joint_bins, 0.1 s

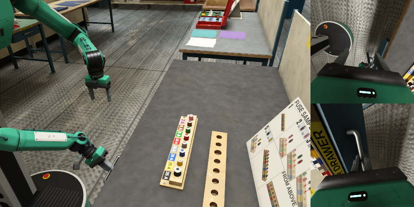R joints 21 1 -69 49 -36 -45 6, 550 -3 716, 73 -3 -69, -69 2 -73, 12. L joints 20 43 -50 114 42 -91 -41, 426 229 952, 1 0 -100, 100 -4 1, 81. Torso joints 886. Base. Camera 940 -680 1555, -21 82 -54, 97 23 -3

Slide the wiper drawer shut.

129 128 128 127 128 129 128 1 128 128 128 128 128 128 128 188 128 128 128 128
